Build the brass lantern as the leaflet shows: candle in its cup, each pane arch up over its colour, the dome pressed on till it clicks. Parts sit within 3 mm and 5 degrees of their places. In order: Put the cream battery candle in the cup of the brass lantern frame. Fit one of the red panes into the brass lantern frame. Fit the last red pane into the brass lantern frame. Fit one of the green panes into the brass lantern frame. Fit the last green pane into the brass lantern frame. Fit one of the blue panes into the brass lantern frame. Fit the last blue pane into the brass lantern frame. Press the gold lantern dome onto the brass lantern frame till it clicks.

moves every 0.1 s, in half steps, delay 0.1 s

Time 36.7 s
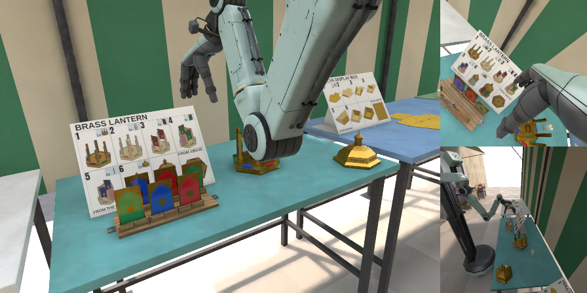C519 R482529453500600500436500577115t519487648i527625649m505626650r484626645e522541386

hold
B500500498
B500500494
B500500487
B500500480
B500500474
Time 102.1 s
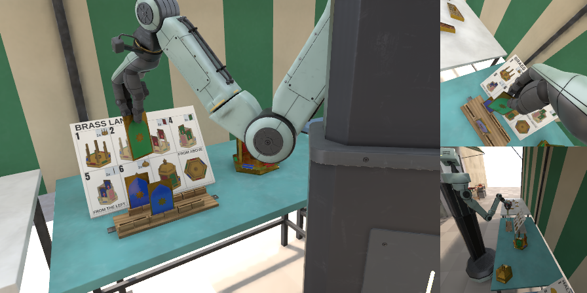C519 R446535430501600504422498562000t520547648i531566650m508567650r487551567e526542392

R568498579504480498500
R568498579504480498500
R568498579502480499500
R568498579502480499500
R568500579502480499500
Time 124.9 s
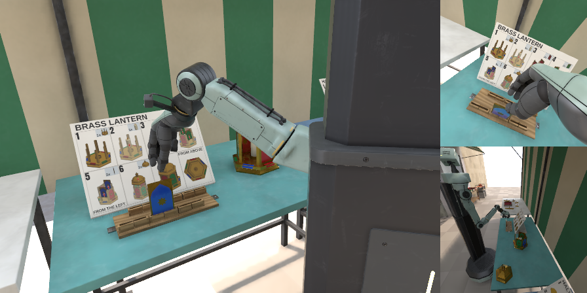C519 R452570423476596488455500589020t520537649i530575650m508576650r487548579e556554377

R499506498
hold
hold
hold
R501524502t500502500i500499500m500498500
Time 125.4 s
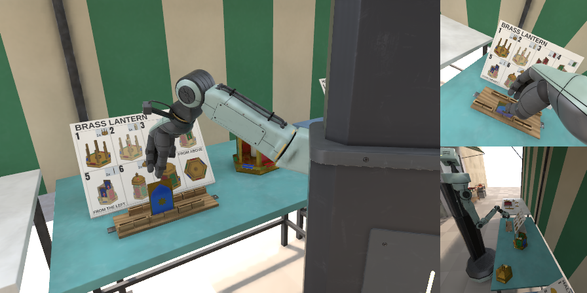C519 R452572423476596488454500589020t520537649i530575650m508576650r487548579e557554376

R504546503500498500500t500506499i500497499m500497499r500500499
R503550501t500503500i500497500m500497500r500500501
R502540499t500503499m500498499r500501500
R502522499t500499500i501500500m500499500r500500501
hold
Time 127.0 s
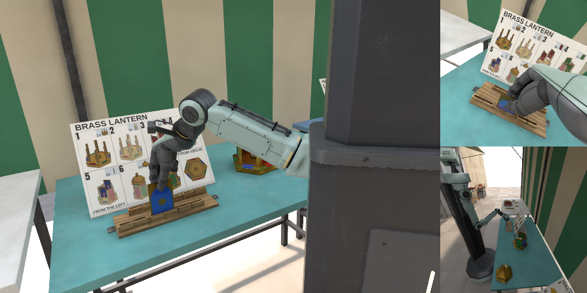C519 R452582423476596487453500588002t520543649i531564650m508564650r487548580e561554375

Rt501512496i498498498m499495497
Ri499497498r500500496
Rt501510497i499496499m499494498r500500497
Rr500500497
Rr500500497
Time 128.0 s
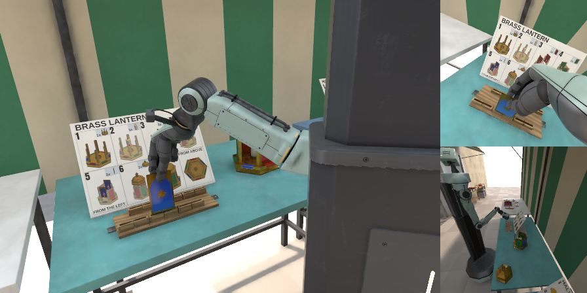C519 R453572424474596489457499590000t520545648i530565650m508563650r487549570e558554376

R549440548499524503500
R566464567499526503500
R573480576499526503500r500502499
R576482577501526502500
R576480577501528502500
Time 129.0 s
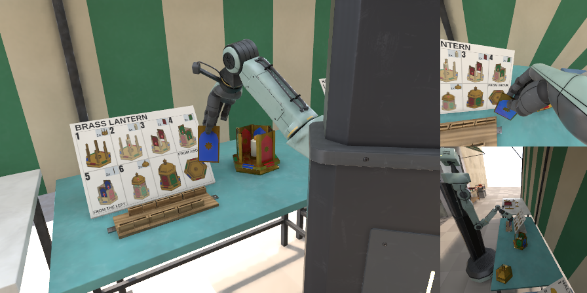C519 R491553463465594504505498600000t520545648i530565650m508563650r487552567e561554381

R571464573503526501500
R570462574503526501500
R571460573503526501500
R571456573503526501500
R569454572503524501500
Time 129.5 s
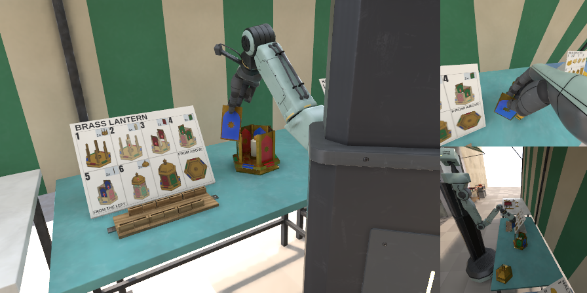C519 R511542484465593514529496596000t520545648i530565650m508563650r487552567e558552392

R565460569503524501500
R555482559503522501500t500509497
R542506543503518501500
R523528522
R507538505502504499500
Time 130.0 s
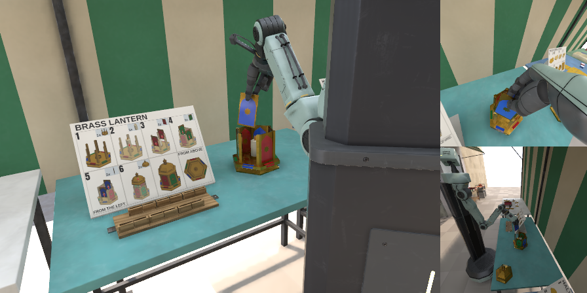C519 R524540498467592521545496589000t520545648i530565650m508563650r487552567e558550400

R502526499
R499508498
hold
hold
hold
R500500500
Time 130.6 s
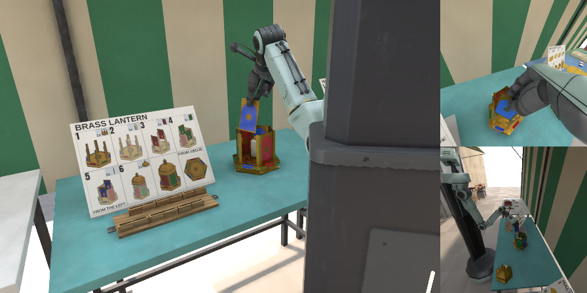C519 R524544498467592522546495589000t520545648i530565650m508563650r487552567e559551397

R502502504500498500500
R505504509500496500500
R506504511500496500500
R505504509501496497500
R503504505
R501504502500498500500
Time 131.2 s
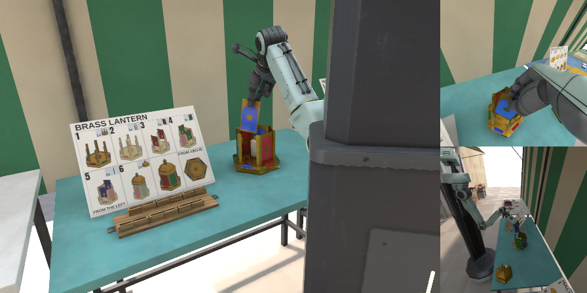C519 R525545500468592521543495590000t520545648i530565650m508563650r487552567e559551397

R502506499
R502510499
R504508498
R505506497
R503506496
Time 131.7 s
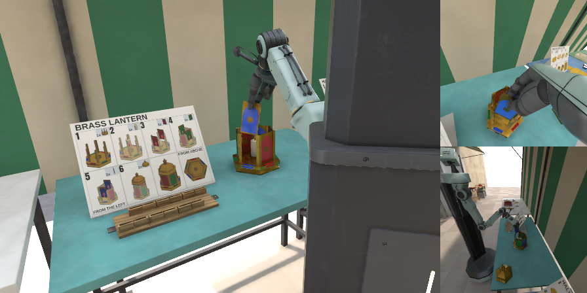C519 R526547500467592520542495591000t520545648i530565650m508563650r487552567e560551396

R499508498
R496508500500500496500
R494508501499502494500
R492508502499502494500
R492504502498500496500t499509498m500494497
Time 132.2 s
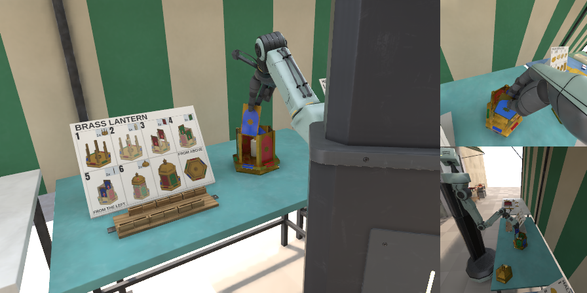C519 R525549499470593520543494590000t520545648i530565650m508564650r487552567e560551396

hold
hold
hold
hold
R495514503499500494500
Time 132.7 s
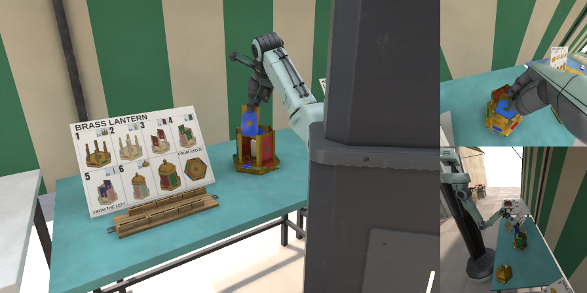C519 R524549500471594520542494590000t519545649i530565650m509563650r487552567e559551396

R489530504498500488500
R488546502498500488500
R489560501498500492500
R496570500
R500574500
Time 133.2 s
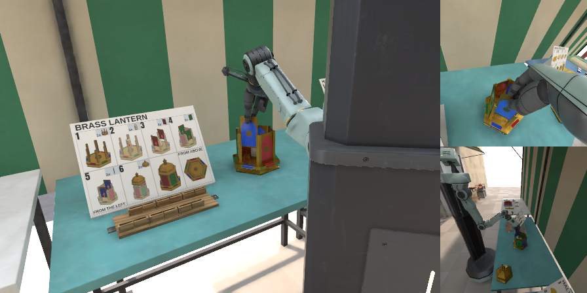C519 R522564500479596517542493591000t519546649i530565650m509563650r487552567e559552393

R502564499
R502550499
R500536500
R500524500t500507497i500498499m499495497
R500514500t500503499i500499500m500498499
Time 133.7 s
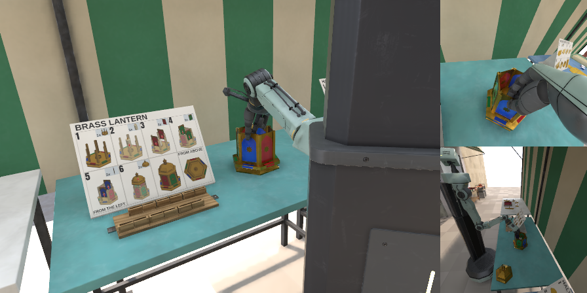C519 R522576500479596518542492591000t519545649i530565650m508563650r487552567e562553388

Rt500499500i500501500m500501500
hold
Rt500499500i500501500m500501500
Rt500499500i500501500m500501500
Rt500497500i500503500m500503500
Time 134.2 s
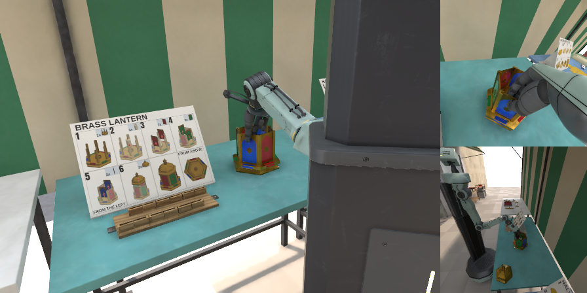C519 R522577500479596518542492591004t519543649i531566650m509565650r487552567e562553388

Rt500494500i500506500m500508500r500498503
Rt500495500i500506500m500508500r500497507
Rt500498500r500497508
Rr500498508
Rr500499506
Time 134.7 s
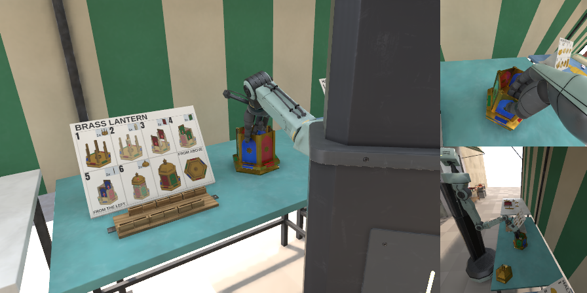C519 R522577500479596518542492591016t519538649i531573650m509573650r487548576e562553388

Rr500500504
hold
hold
R500474500
R504446500499498498500t500499500i500502500m500502500
R520432503498490496500t500498500i500503500
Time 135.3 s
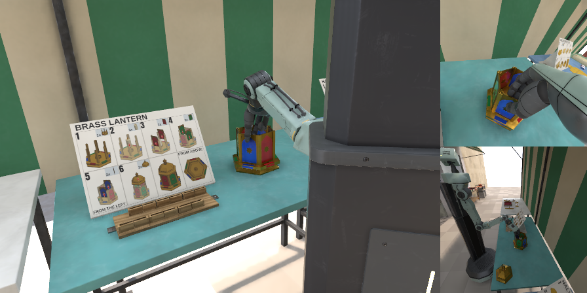C519 R522573500479596518542492591016t519539649i531573650m509573650r487548579e561553389

R540434506494484494500t500499500i500502500
R568452508494484494500t500497500i500503500m500502500
R592476509494486494500t500499500i500501500
R601494509494486494500t500497500i500503500m500503500
R602500511497488495500t500499500i500501500m500501500
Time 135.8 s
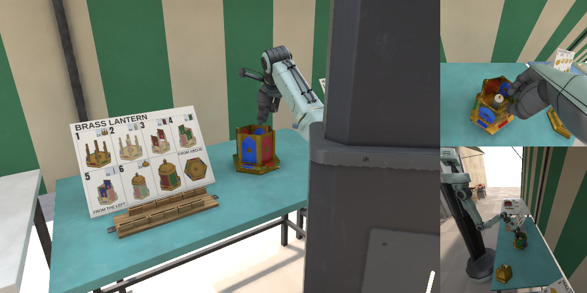C519 R540561502482598511529494596022t519536649i531576650m509577650r487548579e565552394

R599504510497488495500t500496500i500504500m500503500
R599506510496486493500t501499500i500501500m500501500
R599506510498486492500t501496500i500504500m500504500
R599506510498486492500t500499500i500501500m500501500
R601504509498486492500t500496500i500504500m499504500
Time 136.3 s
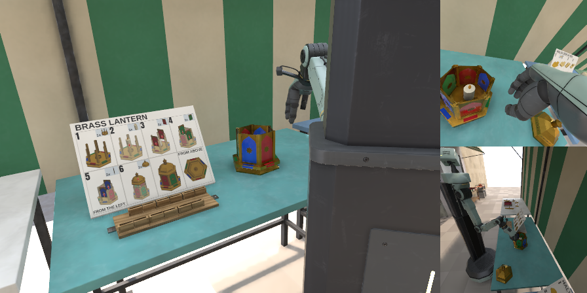C519 R568562504486599506515496599029t520532649i531580650m509580650r487548579e572551397

R601504509496486493500t500499500i500501500m499501500
R599504510497488495500t500495500i500504500m500504500
R599506510499486494500t500499500i500501500m500501500
R599506510498486492500t500496500i500504500m500504500
R599506510498488492500t500499500i500501500m500501500
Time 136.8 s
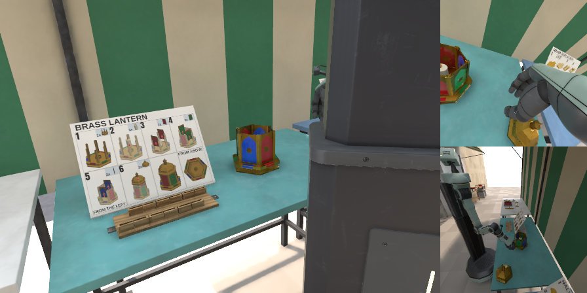C519 R596564507491600502500498600036t519529649i531584650m508584650r487548579e582548405

R599506510498488492500t500495500i500504500m500504500
R598506508499488494500t500499500i500501500m500501500
R595512507501488493500t500496500i500504500m500504500
R586520508501488493500t500499500i500501500m500501500
R557528505499490494500t500496500i500504500m500504500
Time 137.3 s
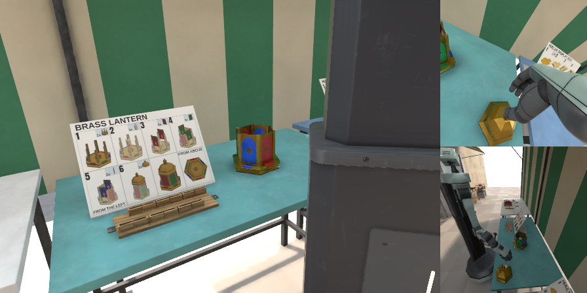C519 R623567509497600500488499599044t519525649i531588650m508588650r487548579e595543412

R530530502500494496500i500502500
R510518501
hold
hold
R500500500
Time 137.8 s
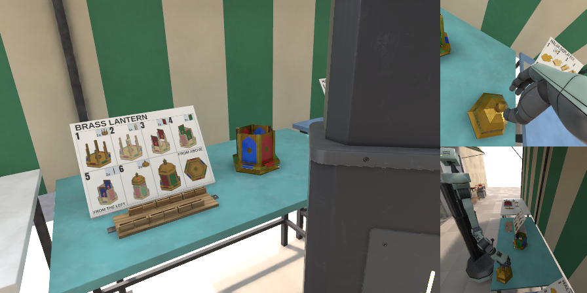C519 R629571510500600500484500599050t519522649i531590650m508591650r487548579e596542412

hold
hold
hold
R502520499t500501500m500499500
R504538498t501505499i500498500m500497499r500500499
R504540498t500502500i500499500m500498500r500500501
